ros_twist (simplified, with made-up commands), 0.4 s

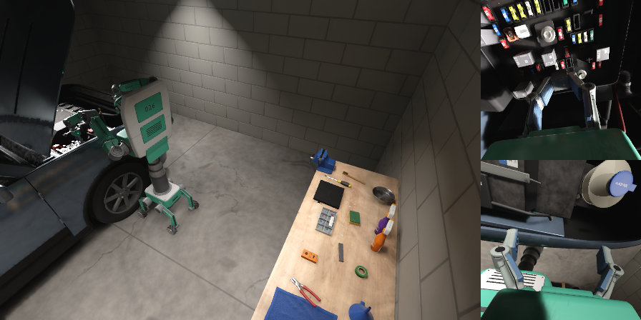R 446 -162 1131, 0 0 -100, 0 -100 0, 116. L 624 252 952, 0 0 -100, 100 0 0, 26. Base. Camera -1542 1078 2211, 37 -67 -64, -88 -48 0

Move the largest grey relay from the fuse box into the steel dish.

right_twist: {linear: {x: 0.001, y: 0.000, z: 0.000}, angular: {x: 0.00, y: 0.00, z: 0.00}}
right_gripper: {position: 0.116}
left_twist: {linear: {x: 0.000, y: 0.000, z: 0.034}, angular: {x: 0.00, y: 0.00, z: 0.00}}
left_gripper: {position: 0.000}
cmd_vel: {linear: {x: 0.000, y: 0.000}, angular: {z: 0.000}}
